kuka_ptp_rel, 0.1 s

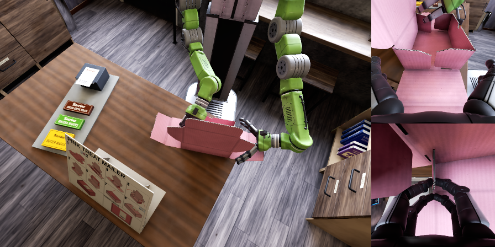R joints -27 -21 43 74 -29 -65 -15, 596 -102 73, 83 -25 -49, 29 96 0, 0, tips 18 -5 145, 18 7 145, -18 6 145, -18 -3 145. L joints 19 20 41 8 101 -120 14, 551 135 45, 1 -91 -42, -100 -1 0, 126, tips 19 101 127, 18 -102 129, -18 -102 129, -18 102 129. Torso joints 694. Base. Camera 944 -49 880, -45 -7 -89, -22 98 3

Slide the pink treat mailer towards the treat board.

R: SET_index({index_x 0.0, index_y -0.9, index_z -0.1})
L: PTP_REL {A1 -0.98, A2 -0.60, A3 -0.05, A4 0.46, A5 -0.35, A6 1.33, A7 -0.46}
